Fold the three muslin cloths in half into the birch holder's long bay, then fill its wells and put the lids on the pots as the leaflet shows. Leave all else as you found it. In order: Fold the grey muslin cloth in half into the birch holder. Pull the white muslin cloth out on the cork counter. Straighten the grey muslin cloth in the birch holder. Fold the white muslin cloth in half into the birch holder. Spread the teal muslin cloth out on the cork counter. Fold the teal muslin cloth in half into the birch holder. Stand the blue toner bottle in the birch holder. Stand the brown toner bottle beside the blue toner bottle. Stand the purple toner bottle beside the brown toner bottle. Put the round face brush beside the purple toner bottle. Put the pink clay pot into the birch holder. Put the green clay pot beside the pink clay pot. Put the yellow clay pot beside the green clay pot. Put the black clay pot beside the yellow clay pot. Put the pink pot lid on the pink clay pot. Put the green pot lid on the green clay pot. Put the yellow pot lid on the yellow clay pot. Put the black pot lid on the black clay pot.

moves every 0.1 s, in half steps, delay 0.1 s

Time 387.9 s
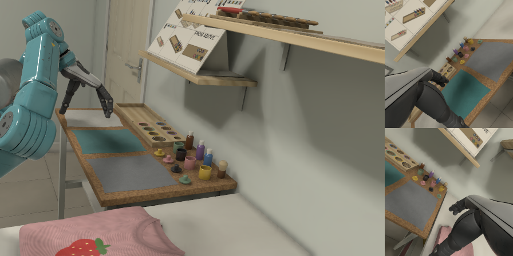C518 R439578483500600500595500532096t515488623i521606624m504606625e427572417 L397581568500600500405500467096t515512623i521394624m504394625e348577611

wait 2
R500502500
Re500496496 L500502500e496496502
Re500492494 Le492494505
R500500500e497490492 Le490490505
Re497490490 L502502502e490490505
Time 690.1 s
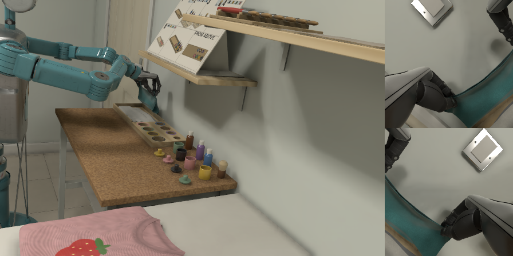C518 R469603669539590521579456543000t513538625i520549625m504549626e424582575 L446603710539590521421544457000t514461625i519449626m503453626e341578719

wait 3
R498498500 L498500498
hold
R498500500 L498500500
hold
hold
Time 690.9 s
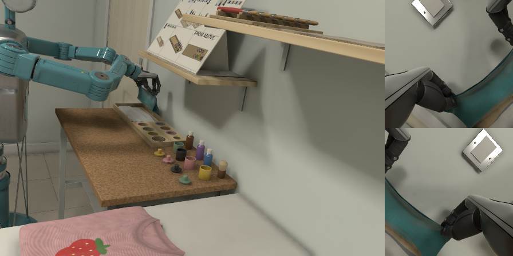C518 R469603669539590521579456543000t513538625i520549625m504549626e424582575 L446603710539590521421544457000t514461625i519449626m503453626e341578719

hold
hold
hold
hold
hold
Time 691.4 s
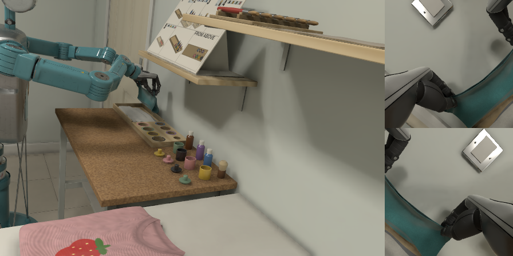C518 R469603669539590521579456543000t513538625i520549625m504549626e424582575 L446603710539590521421544457000t514461625i519449626m503453626e340578719

hold
hold
hold
hold
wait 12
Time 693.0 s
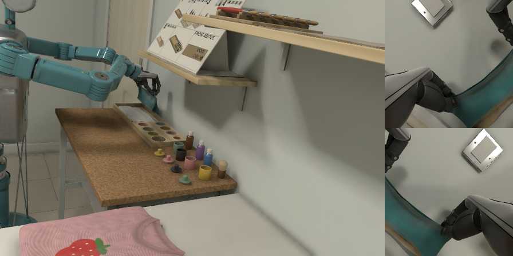C518 R469603669539590521579456543000t513538625i520549625m504549626e424582575 L446603710539590521421544457000t514461625i519449626m503453626e341578719

hold
hold
hold
hold
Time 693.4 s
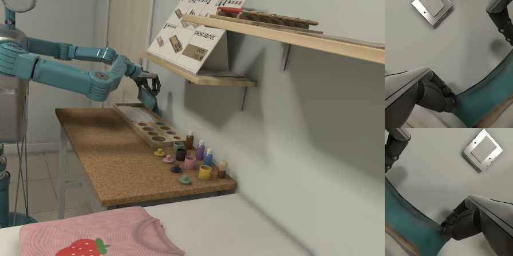C518 R469603669539590521579456543000t513538625i520549625m504549626e424582575 L446603710539590521421544457000t514461625i519449626m503453626e341578719

hold
hold
hold
hold
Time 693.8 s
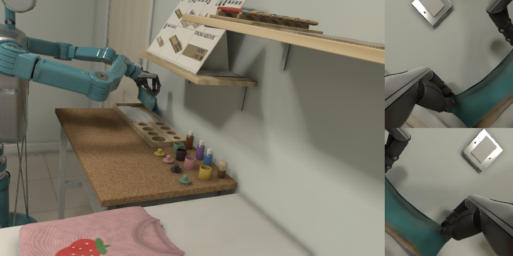C518 R469603669539590521579456543000t513538625i520549625m504549626e424582575 L446603710539590521421544457000t514461625i519449626m503453626e341578719

hold
hold
hold
hold
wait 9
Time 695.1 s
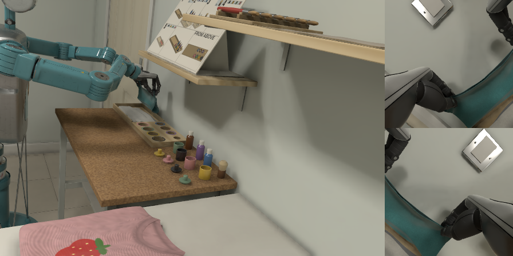C518 R469603669539590521579456543000t513538625i520549625m504549626e424582575 L446603710539590521421544457000t514461625i519449626m503453626e341578719

hold
hold
hold
hold
hold
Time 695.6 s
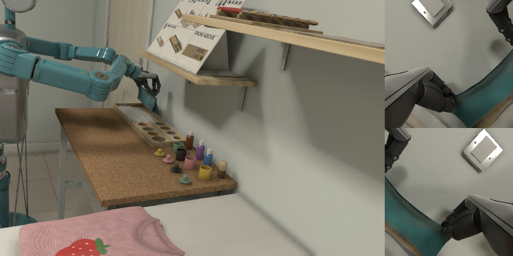C518 R469603669539590521579456543000t513538625i520549625m504549626e424582575 L446603710539590521421544457000t514461625i519449626m503453626e341578719

hold
hold
hold
hold
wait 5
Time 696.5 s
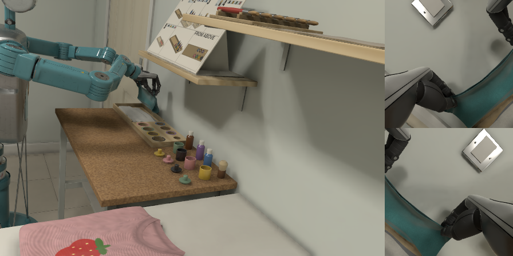C518 R469603669539590521579456543000t513538625i520549625m504549626e424582575 L446603710539590521421544457000t514461625i519449626m503453626e341578719

hold
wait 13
R502502502 L502504502
R506506502 L506508502
R508512503 L510512503
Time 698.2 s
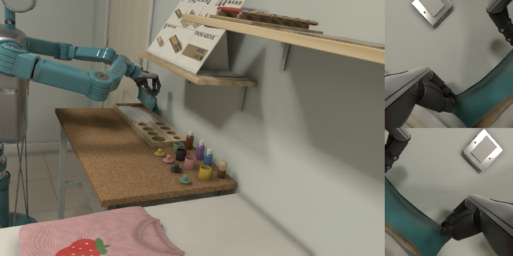C518 R469603669539590521579456543000t513538625i520549625m504549626e424582575 L446603710539590521421544457000t514461625i519449626m503453626e341578718

R510516505 L512514505
R515520507 L513518507
R515524507e499502508 L515524509e508502493
R510528505 L510528505
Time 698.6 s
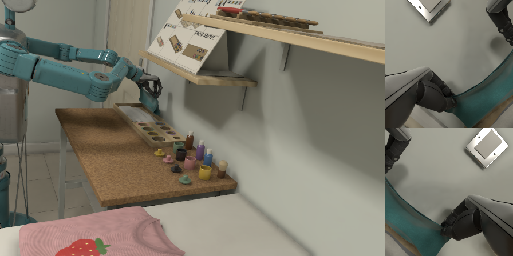C518 R471606670539590521579456543000t513538625i520549625m504549626e423583576 L448606711539590521421544457000t514461625i519449626m503453626e342579717

R506528502 L504528502
R498530498500500502500 L498530498498500502500
R492530495 L492530497
R485526491498500502500 L485526491
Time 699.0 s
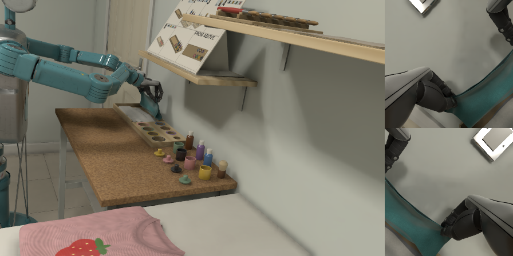C518 R472613670538590521579457543000t513538625i520549625m504549626e423586576 L449613712538590521421543456000t514461625i519449626m503453626e342582716

R481522489 L481522489500500502500
R479520490498500502500 L479520490498500502500
R477520490 L477520490498500504500
R477520488498500504500 L477520490
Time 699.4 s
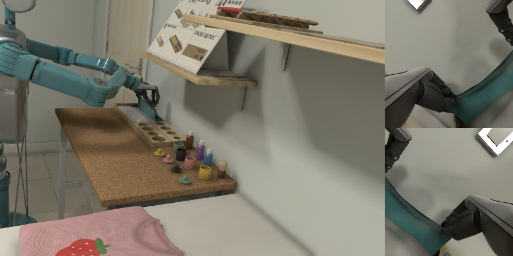C518 R469617668537591520579458544000t513538625i520549625m504549626e423588575 L446617710537591520421542456000t514461625i519449626m503453626e340584717

R479520488498500504500 L479520488498500504500
R479518488498500504500 L479520488496500504500
R479518490496500504500 L479518488496500504500
R479518490496500504500e501502490 L477518488498500506500
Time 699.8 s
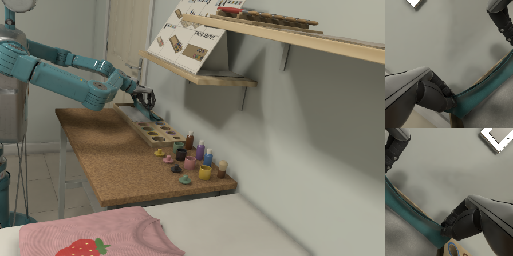C518 R464621666535592519580460544000t513538625i520549625m504549626e422591572 L441621707535592519419540456000t514461625i519449626m503453626e338586718

R477518488496500506500 L477518490498500506500
R479518488496500506500 L479518488496500506500e492500507
R477518488496500506500 L477518488496500506500e492498507
R477516488497500508500 L477514488496500506500
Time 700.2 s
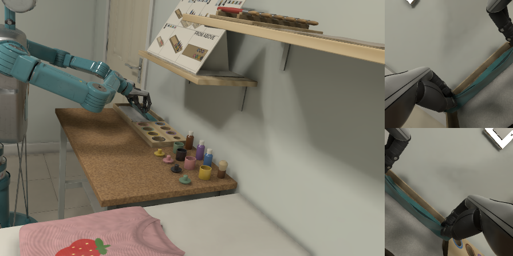C518 R459625663531593517582464545000t513538625i520549625m504549626e422592570 L436625705531593517418535455000t514461625i519449626m503453626e336587720

R477514488497500508500 L477514488495500508500
R479512490494500506500 L479512490495500508500
R483510491494500506500 L483508491496500506500
R487506493 L487506493498500504500
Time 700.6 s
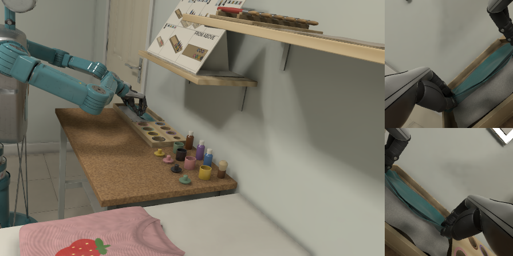C518 R454629660526596514584470546000t513538625i520549625m504549626e422593568 L431628702526596514416529454000t514461625i519449626m503453626e334588721

R492504495498500504500 L492504495498500504500
R496502496 L496502496
L498500500
hold
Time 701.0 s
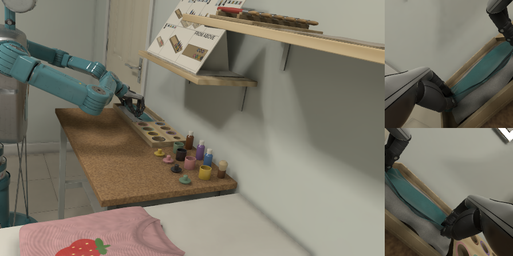C518 R452629659524596513584473547000t513538625i520549625m504549626e422594568 L429629701524596513416527454000t514461625i519449626m503453626e333588721

hold
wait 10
R498502500 L500502500
R498502500500500502500 L500504500498498502500
R498504500498500504500 L500504500498498504500
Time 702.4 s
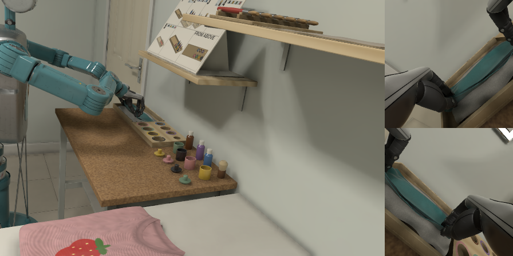C518 R452629659524596513584473547000t513538625i520549625m504549626e422594568 L429629701524596513416527454000t514461625i519449626m503453626e333588721

R500506500496500504500 L500504498498500506500
R500504500498500504500 L500504500498500504500
R500504500498500504500 L500504500498500502500
R500502500 L500502500498500502500
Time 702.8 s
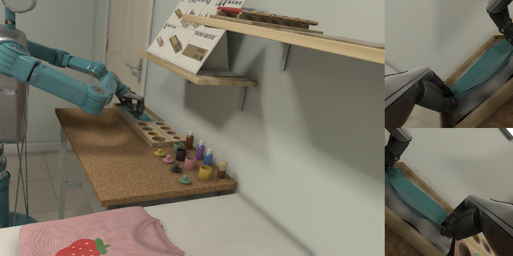C518 R452630659521597512585476547000t513538625i520549625m504549626e422594568 L429630701520597512415524453000t514461625i519449626m503453626e334588720

hold
L500500500
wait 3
Rt503515495i500492497m500497498 Lt502486495i501508497m501502498
Rt503502498i501504500m500507499 Lt501498498i502494501m501492500
Rt502492499i500510499m500514500 Lt501509499i501489500m501484500
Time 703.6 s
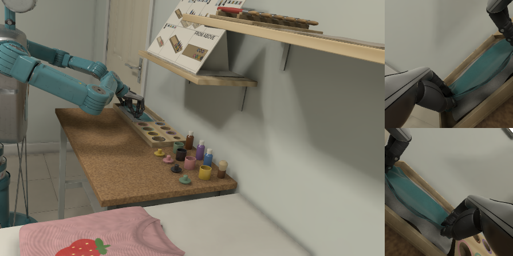C518 R452631659520597511585477547000t513538625i521549625m504549626e422594568 L429631701520597511415523453000t514461625i520449626m503452626e334588720

Rt502490499i500518501m500515500 Lt500512500i500484501m501483500
Rt501489500i500516499m500511500 Lt500512501i500488499
Rt500494500i500510500 Lt500506500i500494499m500495500
Rt500498500i500502500 Lt500502500i500500499
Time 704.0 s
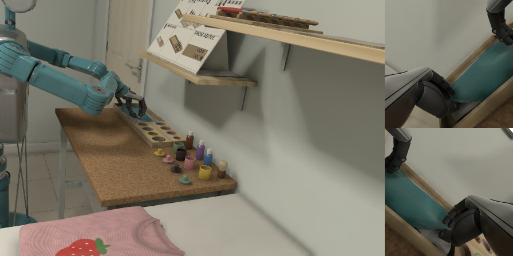C518 R452631659520597511585477547019t515529624i521564626m504564626e422594568 L429631701520597511415522453020t515470624i521435626m504435625e334588720

hold
hold
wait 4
R498498498 L496496498
R494494496 L492494497
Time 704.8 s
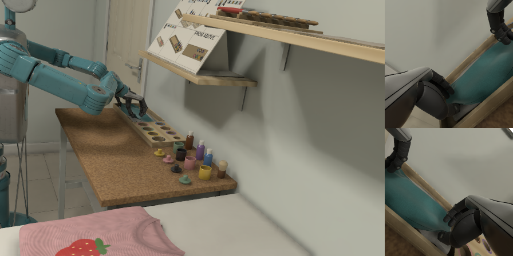C518 R452630659520597511585477547023t515527624i521566626m504566625e422594568 L429631700520597511415522453023t515473624i521435625m504434625e334588720

R489488493 L490488495
R487484491 L488484495
R485480491500500502500 L483478493
R483476491e508484495 L481476491498502502500
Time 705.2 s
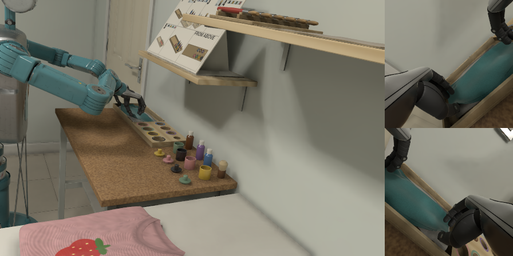C518 R449628658520597511585477547023t515527624i521566626m504566625e423593567 L426628699520597511415523453023t515472624i521435625m504434625e333587721

R481474489498500502500 L481474489
R483474487 L483474487498500504500
R485472485498500504500 L483474487
R485472485 L483472487e500480504
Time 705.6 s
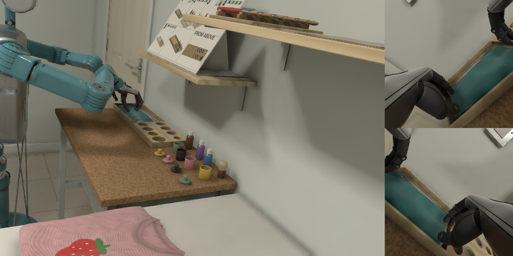C518 R446622655519598510586479547023t515527624i521566626m504566625e424590566 L423622697518598510414521453023t515472624i521435625m504434625e332585723

R483474483498500502500 L483474487500500502500
R485474483498500502500 L483474485498500502500
R485476483 L483474485498500502500
R485476485498500502500 L485474487498500502500
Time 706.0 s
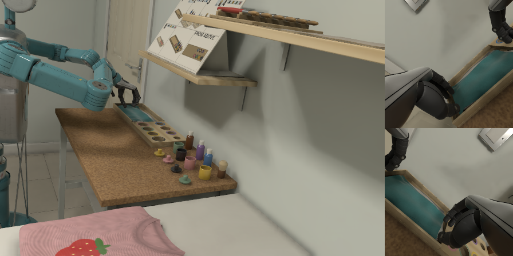C518 R442617652517598510586481547023t515527624i521566626m504566625e425588564 L419617694517598509414520453023t515472624i521435625m504434625e332582724

R487478487 L485478489
R489480489 L487482491500500502500
R491486491 L491486493500500502500
R494490494498500502500 L494490494
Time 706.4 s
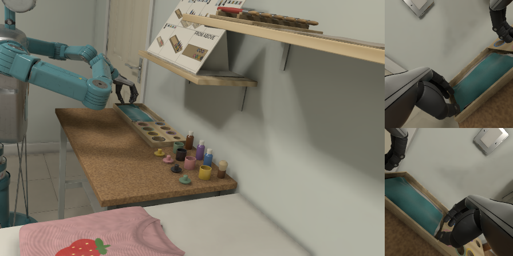C518 R440612649516598509586482548023t515527624i521566626m504566625e426586562 L416612692516598509414518453023t515472624i521435625m504434625e332580724

R498496496
hold
hold
hold
B500497500
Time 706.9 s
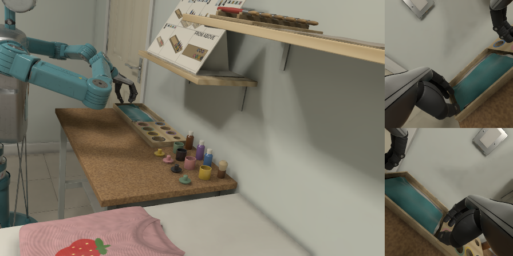C518 R439611648515599508586483548023t515527624i521566626m504566625e426586562 L415611691516598509414518453023t515472624i521435625m504434625e332579724

B500486500
B501472500
L504498494 B503459500
B504449500
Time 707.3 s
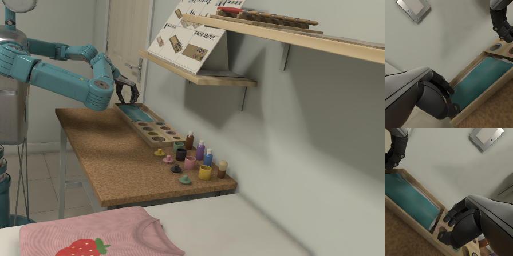C518 R445611639515598508586483548023t515527624i521566626m504566625e431586553 L421611682516598509414518453023t515472624i521435625m504434625e338579715

R502500500 B504443501
B503442501
B503445500
B503451500
